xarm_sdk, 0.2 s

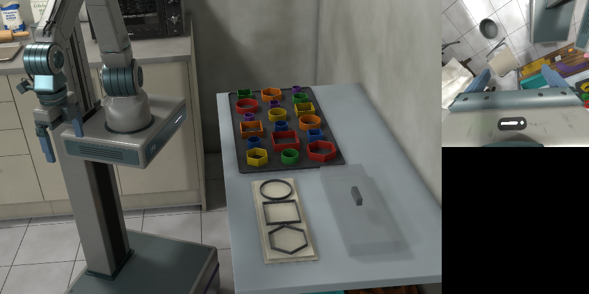R 136 -415 312, 0 0 -100, 0 100 0, 110. Base. Camera 902 -1291 949, -32 79 -52, 94 34 -6
arm.set_servo_cartesian([136.0, -414.6, 311.5, 179.9, 0.0, 180.0])
arm.set_gripper_position(850)
base.move(0.0, 0.0, 0.0)

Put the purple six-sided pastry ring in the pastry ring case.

arm.set_servo_cartesian([136.0, -413.7, 312.2, 180.0, 0.0, 180.0])
base.move(23.2, 1.3, 7.1)
